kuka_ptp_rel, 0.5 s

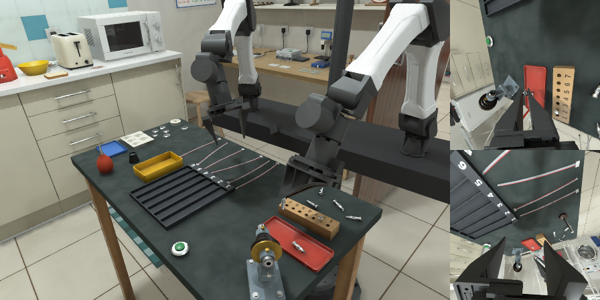R joints 25 21 91 44 70 -21, 424 -81 935, 20 47 -86, -79 60 15, 75. L joints 15 17 113 17 95 102, 503 151 899, 55 -5 -83, -83 1 -55, 11. Camera 978 446 1311, -62 -62 -47, -68 73 -5

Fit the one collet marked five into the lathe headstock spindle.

L: PTP_REL {A1 7.18, A2 0.17, A3 10.42, A4 -24.57, A5 18.46, A6 3.06}
L: GRIP(8.4)
